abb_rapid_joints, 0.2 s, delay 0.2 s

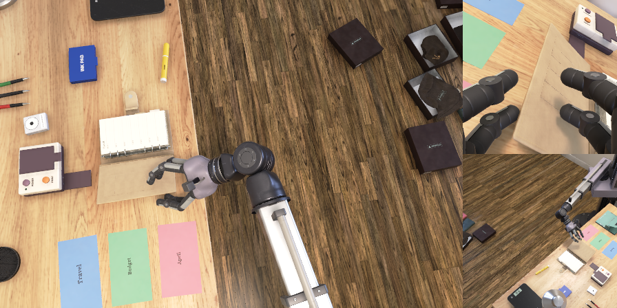R joints -54 134 151 61 -82 -24, 342 773 81, -62 62 -49, 45 79 42, 36, tips 18 -26 147, 18 26 147, -18 26 147, -18 -27 147. Torso joints 630. Camera 272 518 973, 25 18 -95, 59 -81 0
MoveAbsJ [-54.4,134.0,150.7,60.6,-82.0,-24.2], vmax, fine, tool0;
g_MoveTo 36.0;
Set_thumb [18.4,-26.0,146.7];
Set_index [18.4,26.0,146.5];
Set_middle [-18.4,26.3,146.6];
Set_ring [-18.4,-27.5,146.9];
Set_torso [630.1];

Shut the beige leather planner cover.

MoveAbsJ [-52.1,154.6,171.1,72.6,-83.4,-15.5], vmax, fine, tool0;
g_MoveTo 36.1;
Set_thumb [18.4,-26.5,146.4];
Set_index [18.4,26.3,146.6];
Set_ring [-18.4,-24.4,146.8];
